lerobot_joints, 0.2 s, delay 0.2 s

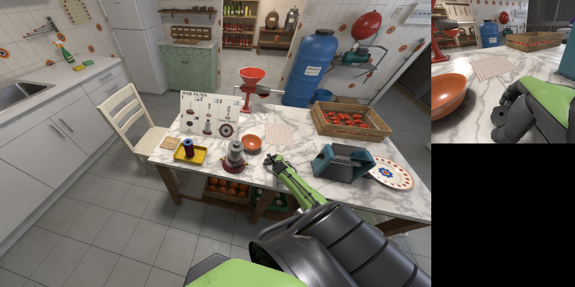R joints -4 40 67 -32 109, 461 -564 822, 57 9 -82, 14 -99 -1, 49, tips 15 15 124, 23 78 125, 6 78 125, -10 40 66. Torso joints 812. Base. Camera 122 -35 1566, 61 -30 -74, -44 -90 0
{"j1.pos": -4.0, "j2.pos": 40.5, "j3.pos": 67.4, "j4.pos": -31.9, "j5.pos": 108.8, "grip.pos": 51, "thumb_x.pos": 15.1, "thumb_y.pos": 14.7, "thumb_z.pos": 124.4, "index_x.pos": 23.5, "index_y.pos": 78.3, "index_z.pos": 125.3, "middle_x.pos": 6.0, "middle_y.pos": 78.2, "middle_z.pos": 125.3, "ring_x.pos": -10.0, "ring_y.pos": 40.4, "ring_z.pos": 65.9, "t1.pos": 811.8, "forward.pos": 0.0, "left.pos": 0.0, "turn_left.pos": 0.0}

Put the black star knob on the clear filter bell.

{"j1.pos": -4.0, "j2.pos": 40.5, "j3.pos": 67.5, "j4.pos": -32.0, "j5.pos": 108.8, "grip.pos": 36, "thumb_x.pos": 15.1, "thumb_y.pos": 19.4, "thumb_z.pos": 124.7, "index_x.pos": 23.7, "index_y.pos": 73.7, "index_z.pos": 125.7, "middle_x.pos": 6.0, "middle_y.pos": 69.1, "middle_z.pos": 125.4, "ring_x.pos": -10.0, "ring_y.pos": 40.4, "ring_z.pos": 66.6, "t1.pos": 811.8, "forward.pos": 0.0, "left.pos": 0.0, "turn_left.pos": 0.0}
